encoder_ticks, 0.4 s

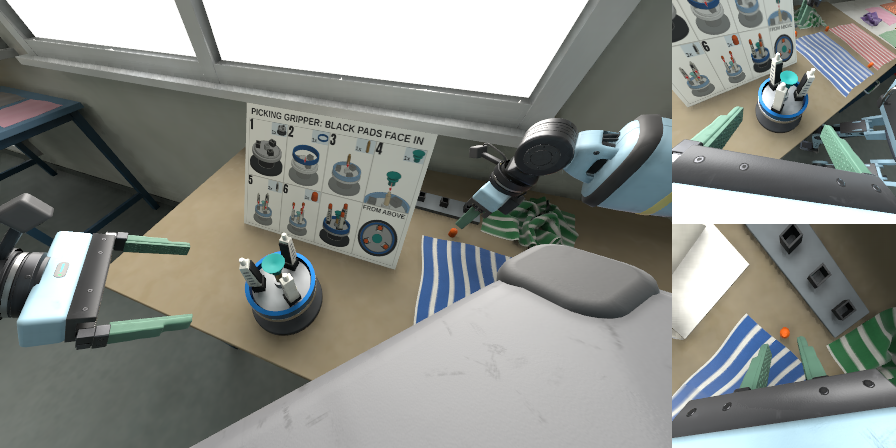R joints 115 96 -92 123 85 -75 12, 383 -468 877, 17 5 -98, 26 -97 0, 37. L joints 120 62 -90 126 121 -46 -39, 411 107 989, -1 -78 -62, -100 2 0, 108. Torso joints 382. Base. Head -25 50. Camera 193 -32 1279, 58 -27 -77, -42 -91 0
3356,3146,999,3444,3016,1197,2180,37,3408,2754,1027,3480,3420,1523,1600,108,382,0,0,2048,1765,2618

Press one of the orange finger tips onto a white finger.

3351,3143,995,3443,3010,1204,2183,37,3408,2754,1027,3479,3420,1523,1600,108,382,0,0,2048,1766,2619
